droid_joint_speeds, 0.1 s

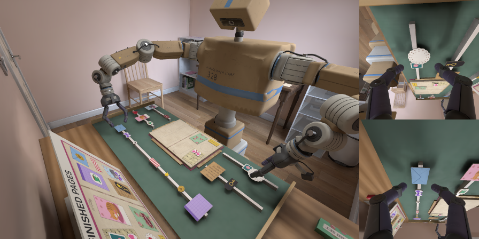R joints 99 20 -136 36 -47 60 -53, 545 -290 66, 0 42 -91, -100 1 0, 53, tips 0 -35 146, 0 34 147. L joints 102 79 -107 117 -66 20 -49, 300 337 68, -1 -46 -89, 100 -2 -1, 67, tips 0 42 146, 0 -42 147. Torso joints 451. Base. Camera 798 448 524, -58 -63 -52, -74 67 2

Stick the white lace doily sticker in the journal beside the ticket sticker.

[0.00, 0.00, 0.00, 0.00, 0.00, 0.00, 0.00, 0.58, 0.000, 0.000, 0.000, 0.000, 0.000, 0.000, -0.08, -0.05, -0.04, -0.08, 0.07, 0.00, -0.04, 0.46, 0.000, 0.000, 0.000, 0.000, 0.000, 0.000, 0.000, 0.000, 0.000, 0.00]
